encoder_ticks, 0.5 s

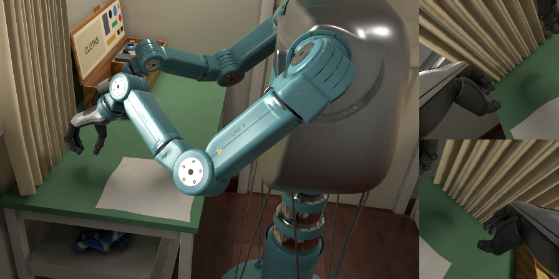R joints 46 12 -42 90 8 -80 40, 587 -90 866, 6 0 -100, 100 2 6, 24, tips 15 27 124, 21 66 125, 4 67 125. L joints 44 12 -41 92 6 -82 42, 580 97 864, 5 0 -100, -100 -2 -5, 25, tips 15 -27 124, 21 -67 125, 4 -67 125. Torso joints 300. Base. Camera 190 1012 1493, 8 -85 -52, -99 -13 7
2567,2182,1574,3077,2139,1135,2505,24,15,27,124,21,66,125,4,67,125,2552,2186,1580,3100,2119,1109,2528,25,15,-27,124,21,-67,125,4,-67,125,300,0,0,2048

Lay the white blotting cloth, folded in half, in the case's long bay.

2491,2199,1559,3176,2102,1087,2545,64,15,7,124,21,87,125,4,87,125,2479,2225,1576,3191,2119,1096,2533,64,15,-7,124,21,-86,125,4,-86,125,300,0,0,2048
